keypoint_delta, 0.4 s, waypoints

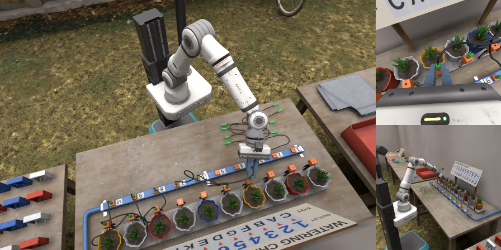R 213 793 249, -6 70 -71, -100 -1 7, 12. Base. Camera 969, -4 85 52, 100 5 0

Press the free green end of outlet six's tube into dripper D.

R500501499489499500511500498 B501500500
